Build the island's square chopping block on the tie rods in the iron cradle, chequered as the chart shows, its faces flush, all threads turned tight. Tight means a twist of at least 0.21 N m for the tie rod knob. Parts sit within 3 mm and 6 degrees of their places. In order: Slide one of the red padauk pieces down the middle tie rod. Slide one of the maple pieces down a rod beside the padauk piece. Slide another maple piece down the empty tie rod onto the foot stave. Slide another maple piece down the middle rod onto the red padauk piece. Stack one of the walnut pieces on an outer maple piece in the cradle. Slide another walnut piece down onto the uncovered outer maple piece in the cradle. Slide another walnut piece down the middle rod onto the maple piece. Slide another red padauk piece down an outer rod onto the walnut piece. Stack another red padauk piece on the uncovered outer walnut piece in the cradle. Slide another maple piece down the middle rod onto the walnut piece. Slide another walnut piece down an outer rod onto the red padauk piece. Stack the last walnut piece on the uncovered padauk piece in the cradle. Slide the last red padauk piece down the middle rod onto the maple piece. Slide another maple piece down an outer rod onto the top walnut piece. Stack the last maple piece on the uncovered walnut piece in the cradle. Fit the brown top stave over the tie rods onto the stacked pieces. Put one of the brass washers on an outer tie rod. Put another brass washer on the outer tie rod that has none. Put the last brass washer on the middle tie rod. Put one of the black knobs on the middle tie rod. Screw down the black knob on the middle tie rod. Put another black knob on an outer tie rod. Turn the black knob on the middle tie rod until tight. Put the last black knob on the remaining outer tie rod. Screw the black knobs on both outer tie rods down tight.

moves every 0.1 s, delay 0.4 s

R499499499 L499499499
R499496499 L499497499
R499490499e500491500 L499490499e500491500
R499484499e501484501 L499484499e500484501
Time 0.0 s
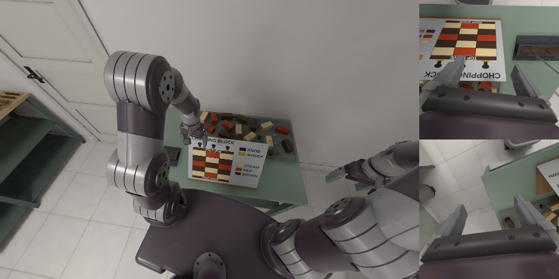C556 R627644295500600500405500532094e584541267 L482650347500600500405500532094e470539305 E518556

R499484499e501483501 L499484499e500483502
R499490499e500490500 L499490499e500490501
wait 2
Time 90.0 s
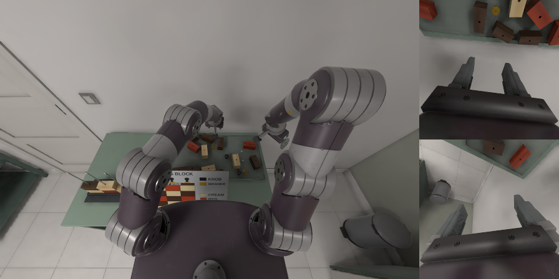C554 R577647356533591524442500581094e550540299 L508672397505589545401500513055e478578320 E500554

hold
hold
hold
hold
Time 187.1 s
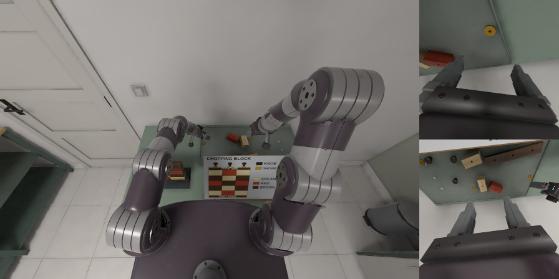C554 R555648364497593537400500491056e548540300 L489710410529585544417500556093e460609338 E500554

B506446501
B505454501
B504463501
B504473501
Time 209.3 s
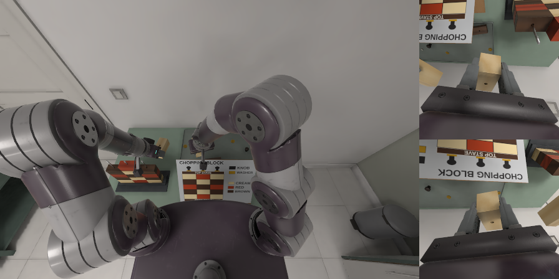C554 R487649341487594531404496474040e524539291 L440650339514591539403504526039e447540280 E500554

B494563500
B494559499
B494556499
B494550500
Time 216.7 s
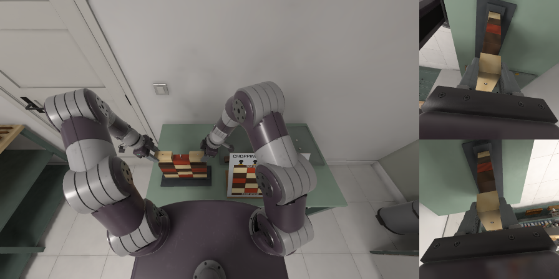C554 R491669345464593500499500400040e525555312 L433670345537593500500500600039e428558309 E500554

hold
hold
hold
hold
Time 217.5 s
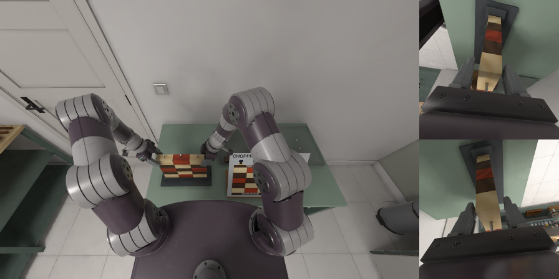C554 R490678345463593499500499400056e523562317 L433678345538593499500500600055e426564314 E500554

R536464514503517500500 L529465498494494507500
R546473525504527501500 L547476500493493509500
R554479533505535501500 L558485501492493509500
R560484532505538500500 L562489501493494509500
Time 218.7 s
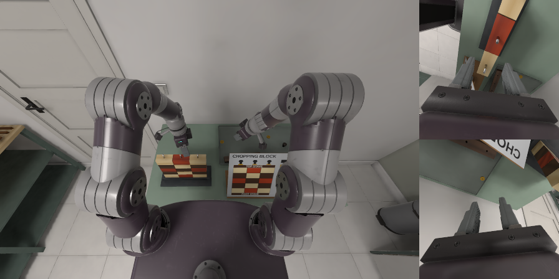C554 R540650366483589542418510444040e548543301 L475654345510599490484512598055e459547304 E500554

R569497484503539500500 L523501501503501500500
R567498479503540500500e517502502 L511500500502501500500e506504501
R565500475502540500500e510500502 Le502500501
R563503472502540500500e519506505 Le500500501
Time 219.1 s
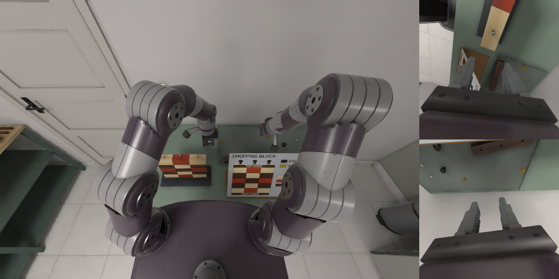C554 R571647366509587549401511499040e555542298 L500655348500600497486503599055e474551305 E500554

R561506468502541500500e522507507 Le499502500
R559508465502542500500
R556511462502542500500
R551516461502541501500
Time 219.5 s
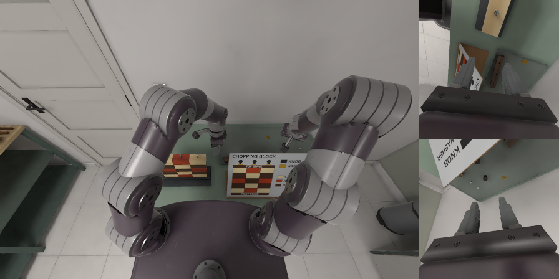C554 R601648358534585539417508555040e562544297 L506656348500600500488500599055e478552305 E500554

R547520461502541502500
R543526462502541502500
R539531464502540503500
R534533468502536504500
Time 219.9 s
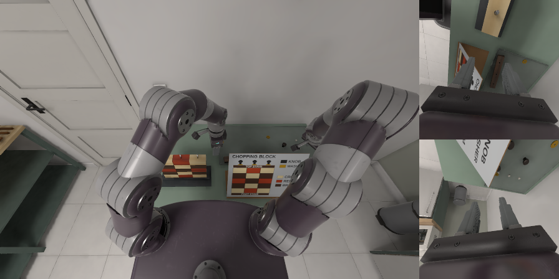C554 R627652344549586516463504593040e573548300 L506656348500600500488500599055e478553304 E500554

R528531473502530505500
R520524481502522504500
R512515488502513502500
R504506493501506500500
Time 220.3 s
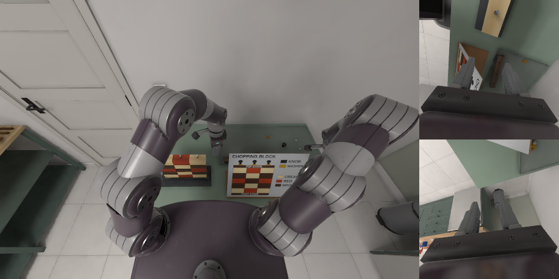C554 R646664328546588489523501597040e588560304 L506656348500600500488500599055e477553304 E500554

R500500497501502499500
hold
R499499499500500500500
hold
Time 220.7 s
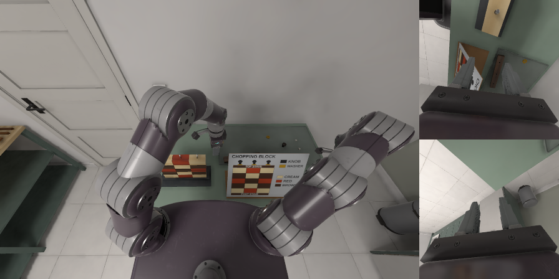C554 R655675319534591477554501584040e598571304 L506656348500600500488500599055e477553304 E500554

hold
hold
hold
R498498499 L498499499
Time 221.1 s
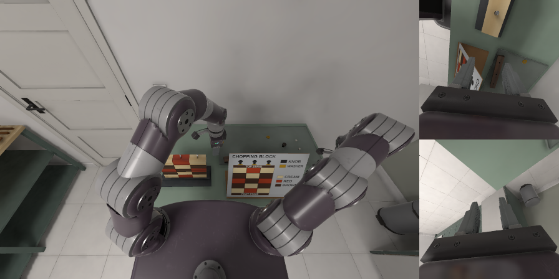C554 R656676319534591477556500583040e599572304 L506656348500600500488500599055e477553304 E500554

R497498499 L496500499
hold
hold
hold
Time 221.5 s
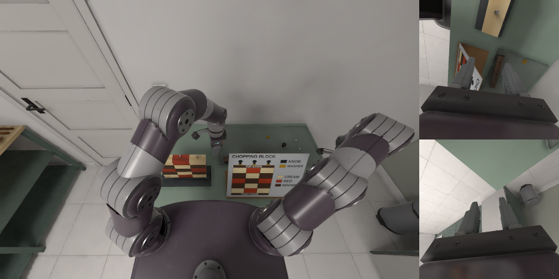C554 R656676319534591477556500583040e599572304 L506656348500600500488500599055e477553304 E500554

B502497500
B507488500
B514476499
R502502501 B520466498
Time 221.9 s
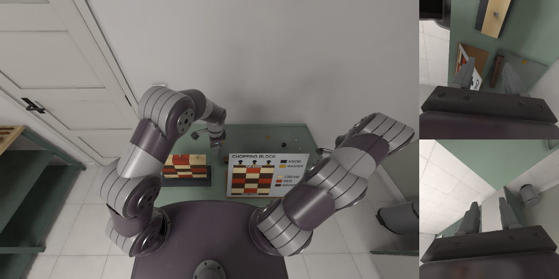C554 R655676319534591477556500583040e599571304 L505657348500600500488500599055e477553304 E500554

B525457498
B528451498
B530448498
B531447498
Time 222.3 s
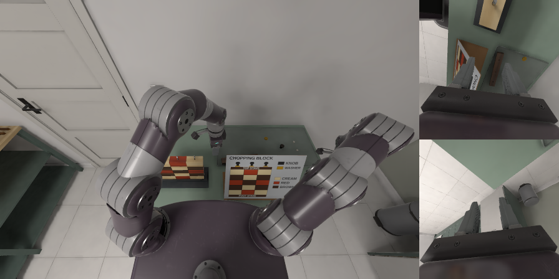C554 R657675320534591477556500583040e600572304 L506656349501600500488500599055e478553305 E500554

B529451498
B525456498
R497497498 B521463499
B515473499
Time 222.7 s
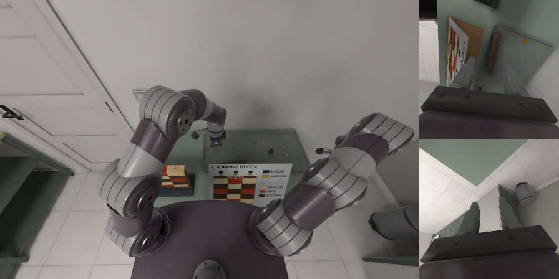C554 R655676319534591477556500583040e595572302 L505657348500600500488500599055e474553303 E500554

B509485499
hold
hold
hold
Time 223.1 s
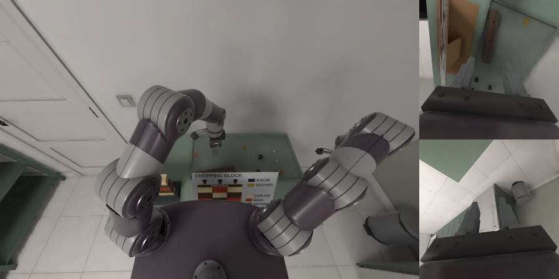C554 R654676318534591477556500583040e595571302 L504657348500600500488500599055e474552302 E500554

hold
hold
hold
hold
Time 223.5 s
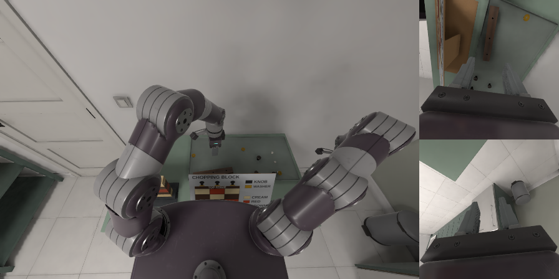C554 R655675319534591477556500583040e599571304 L505656348500600500488500599055e477552304 E500554

hold
hold
hold
hold
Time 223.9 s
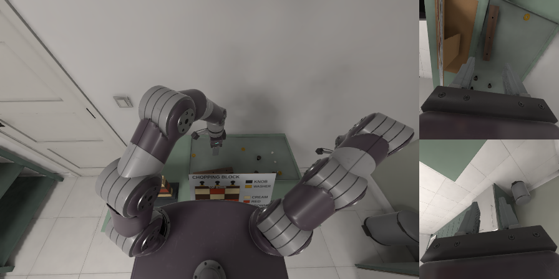C554 R655676319533591477556501583040e598572304 L505657348500600500488500599055e476553304 E500554

hold
hold
hold
hold
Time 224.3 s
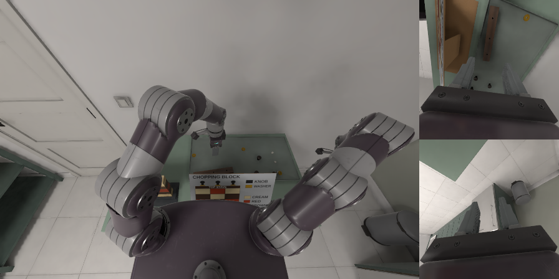C554 R655675319534591477556500583040e599571304 L505657348500600500488500599055e477553304 E500554

R487512505503501507500 L499516500
R475526512506503514500 L499535502499500501500
R466536519508503519500 L500550503
R459540525510503523500 L500558503
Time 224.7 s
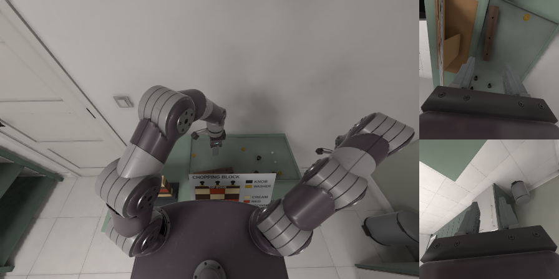C554 R655676319534591477556500583040e599571304 L505657348500600500488500599055e477553304 E500554

R455540529513502524500 L498562501
R454538530516500523500 L497562499
R455538529517499521500 L496562497
R458538528517499518500 L496561496502500499500
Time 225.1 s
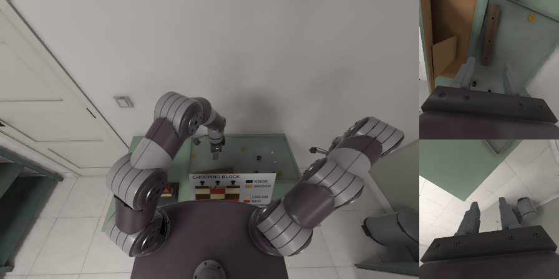C554 R646686324516597483558505581040e601577306 L506670350499600498488501599055e481561311 E500554

R464538523516500514500 L497556496
R471535517513500511500 L497548497502499499500
R481527510509500507500 L497534497
R488518505506500504500 L497522497
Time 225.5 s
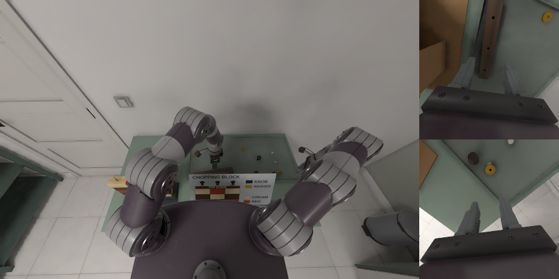C554 R625705339480598506556507582040e604591309 L505701349499600498488502599055e486580320 E500554

R494508501 L498510498501500499500
hold
L499500499
hold
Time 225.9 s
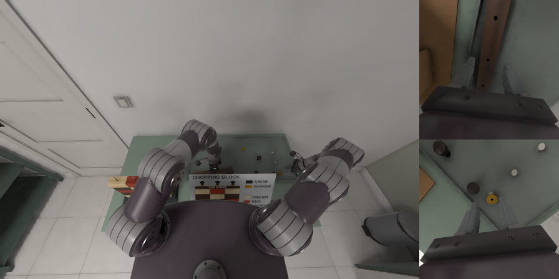C554 R615719346467592520555502583040e605606311 L504720348499600500487500599055e488598323 E500554

R499499500
hold
L500499499
hold
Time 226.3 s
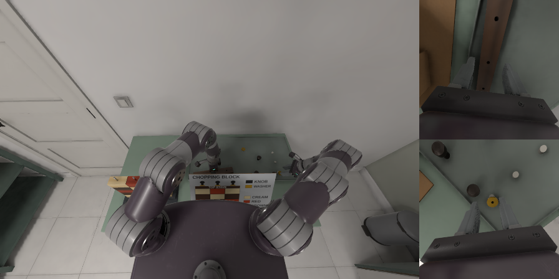C554 R614721346466591522556501583040e606609311 L504721348500600500487500599055e488600324 E500554

hold
hold
R498505502501499500500 L499504499500499500500
R497511504501498500500 L498510499
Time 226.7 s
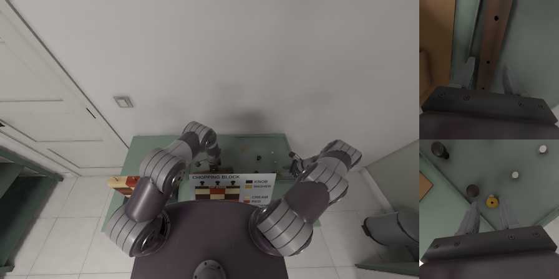C554 R614721347466591522556501583040e605609311 L504721348500600500487500599055e488600324 E500554

R498519503 L498513499
R499523500 L499513499
R499518499 L499514498
R499509499 L499513499
R499503499 L499510499
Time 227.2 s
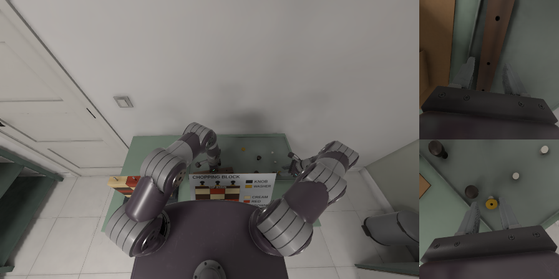C554 R614723348465591522554500584040e605612311 L504724348500600500486500599055e488602324 E500554

R499501499 L499508499
R499500499
L499500500
hold
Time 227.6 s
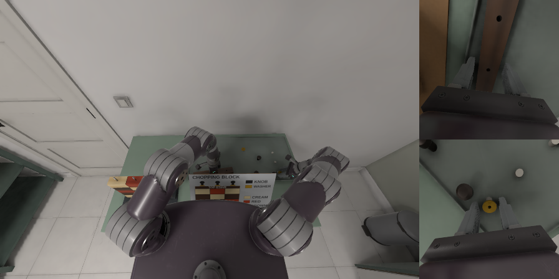C554 R613731348465591522554500584040e604620311 L504730348500600500486500599055e488608325 E500554

R499499499500500500460 L499499499500500500460
L499499499500499500460
L499500499500500499460
L499500499500500499490
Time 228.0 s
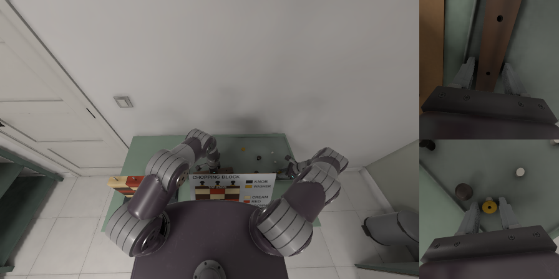C554 R614732348465591522554500584040e604621311 L504733348500600500486500599055e488611325 E500554

L499500499500500500490
L499500499500500500490
hold
hold
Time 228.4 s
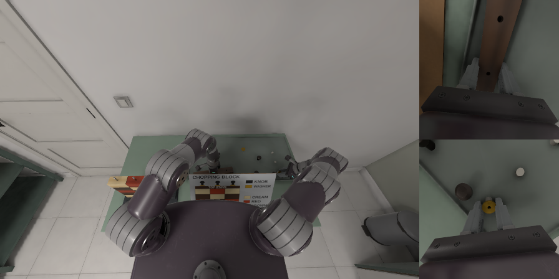C554 R614732348465591522554500584027e604621311 L504733348500600500486500599040e488611325 E500554

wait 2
R499480499 L500480499
R498460499500499499500 L499460499
R491451500500491497500 L497450501500497500500
R482452501501481496500 L494447503499494500500
R474454504502472494500 L491441506499491500500
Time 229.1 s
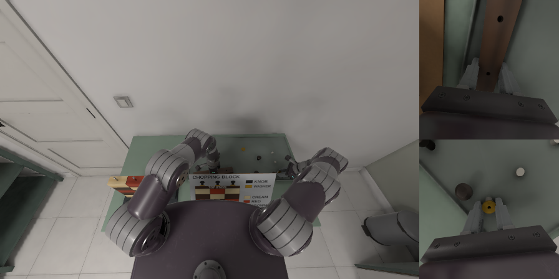C554 R614732348465591522554500584027e604621311 L504733348500600500486500599040e488611325 E500554

R468458505503465492500 L488437507498488500500
R466461503503461492500 L483436505498485500500
R466462502504461492500 L478436500498483500500
R467461500505461493500 L472438494497481500500
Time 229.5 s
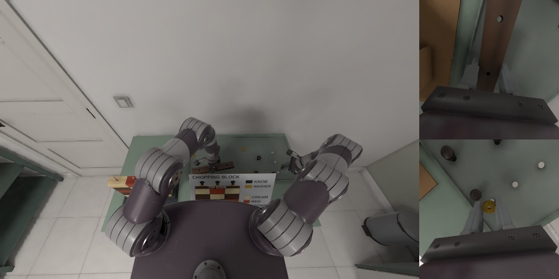C554 R610714349467592519542497591027e602601313 L503713349501600500481500598040e486592323 E500554

R467461498504461494500 L467443488497480501500
R467461498504460494500 L460449482497479501500
R468461497505460495500 L454456478496477501500
R469461495505461495500 L448465475496475501500
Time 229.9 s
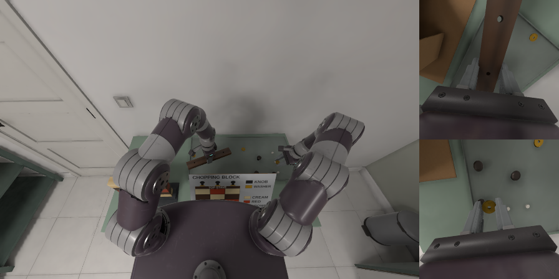C554 R597697350473596507487489599027e590582317 L496685351501600499460502592040e477570317 E500554

R469461494504461495500 L444473473497474502500
R469461493504460495500 L442482472498473502500
R471461492504460495500 L440488471499472502500
R472461490503461495500 L439492472499471502500
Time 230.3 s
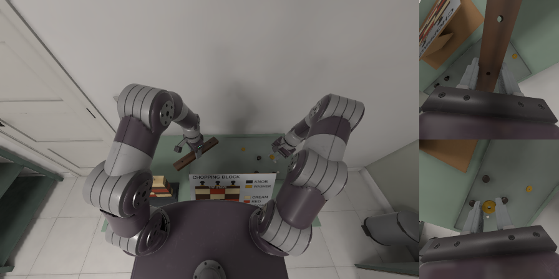C554 R583680350480598500434486573027e576566317 L479663345503600495433505574040e464552306 E500554

R473462489503462495500 L440494472500470503500
R477466489503464496500 L440496471501470504500
R481471490502469496500 L441498470501470504500
R487478493501478497500 L448502472501473504500
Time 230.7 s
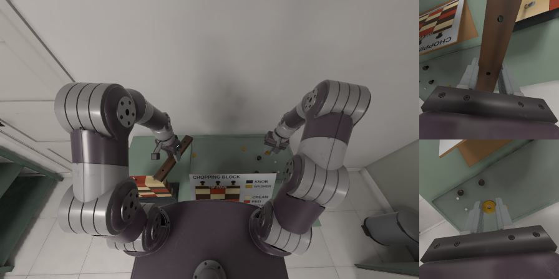C554 R570664347489599498403490522027e562551309 L455655334504600494409506541040e451543294 E500554

R492486496501486498500 L456506475502477504500
R496493497500492499500 L469508481501483504500
L482508488500489503500
L492504494500495502500
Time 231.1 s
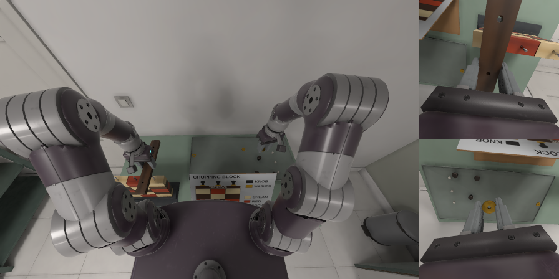C554 R562651344497600499403497475027e553541297 L432653324504600497400504503040e441540286 E500554

hold
L500499499
hold
hold
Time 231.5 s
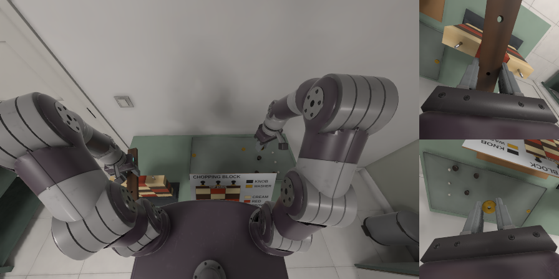C554 R558646342500600500410500457027e551539294 L414657315501600500404501471040e435541284 E500554

hold
R501500499
R502500499
hold
hold
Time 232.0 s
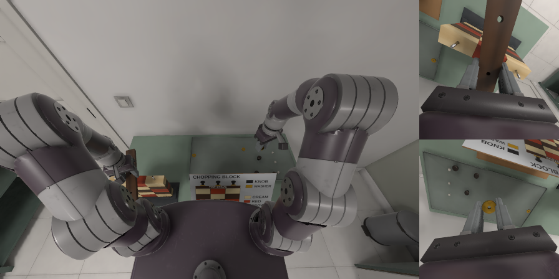C554 R558646342500600499410500457027e551539294 L413658314500600500405500470040e435541284 E500554

hold
L500500499500488500500
L500501500500475500500
L501501500500471500500
L501501500500472500500
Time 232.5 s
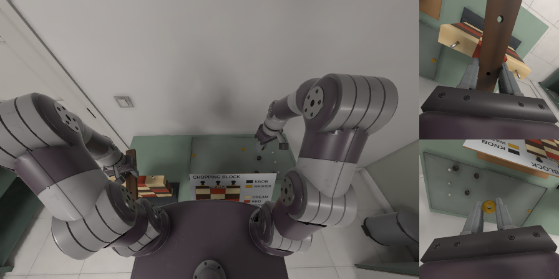C554 R558646342500600499410500457027e551539294 L413658314500600500405500470040e435541284 E500554

L501502501500473500500
L500501501500474500500
L500500500500484500500
hold
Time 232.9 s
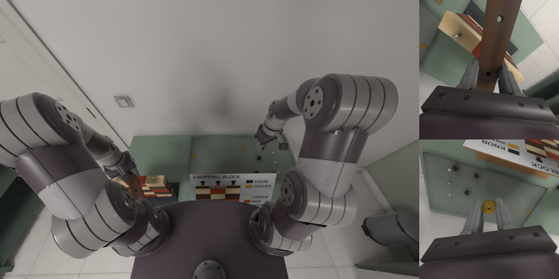C554 R558646342500600499410500457027e551539294 L413658315500600500415500447040e434542284 E500554

L501499499501499500500
R501499499
L500499498500500500500
hold
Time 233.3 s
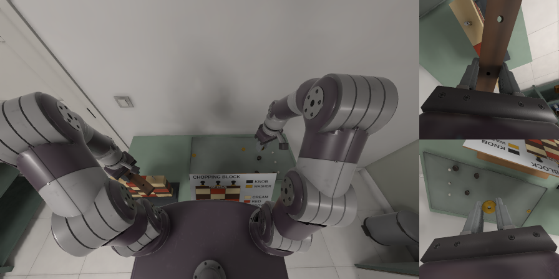C554 R558646342500600499410500457027e551539294 L413659315500600499443500418040e434542285 E500554

L500499499500498500500
L501499500500489500500
L501500500500479500500
L501501500500474501500
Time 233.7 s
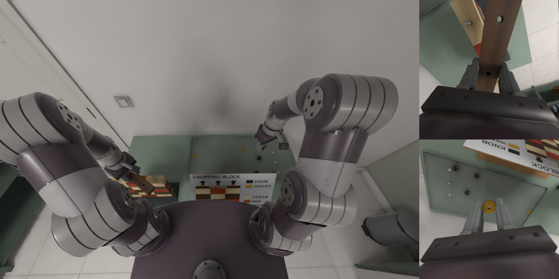C554 R559646342500600499410500457027e551539294 L413659315500600500443500418040e434542285 E500554

L501502501500474501500
L501501501500474500500
L500501500500476500500
L500501500501486500500
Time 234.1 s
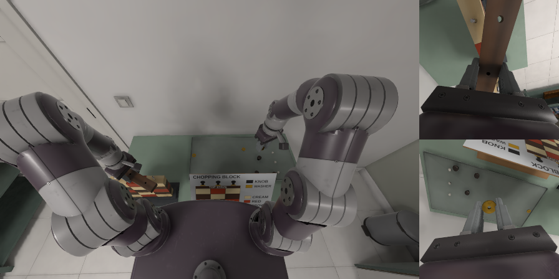C554 R559646342500600499410500457027e551539294 L413659316501600500458500409040e433543286 E500554

L500501499501495500500
hold
L501501499
L501504499
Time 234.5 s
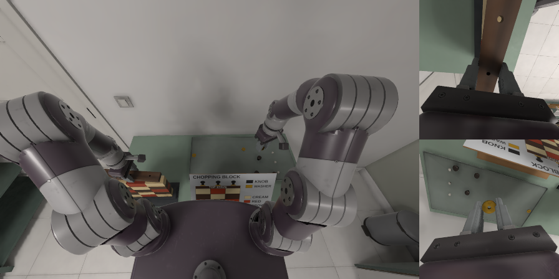C554 R559646342500600499410500457027e551539294 L413661316500600499496499400040e433543287 E500554

L500505499
L500503499
hold
hold
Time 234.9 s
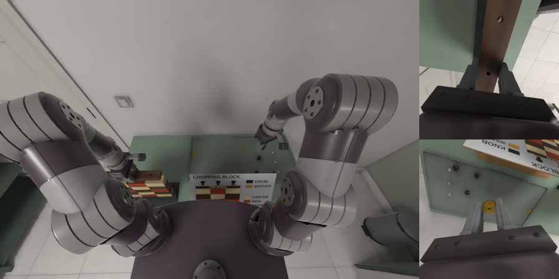C554 R559646342500600499410500457027e551539294 L413661316500600500501500400040e433544287 E500554

hold
hold
hold
L501499498
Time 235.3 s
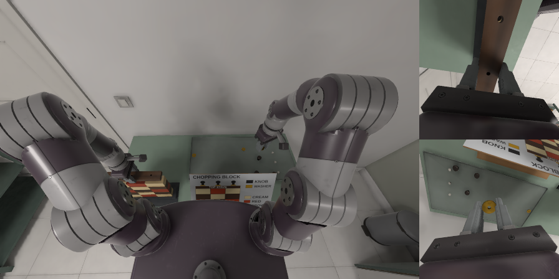C554 R559646342500600499410500457027e551539294 L413663316500600500501500400040e432545288 E500554

hold
L501499499
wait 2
L501502500498500501500
L501505501496500502500
L501509500
L501511499
L500509498502500499500
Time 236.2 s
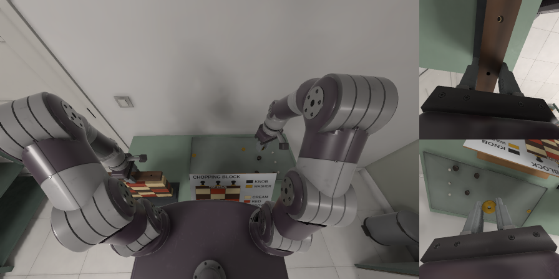C554 R559646342500600499410500457027e551539294 L414664316500600500501500400040e432545289 E500554

L500505498504500498500
L500505497
L500506498501500500516
L500504499
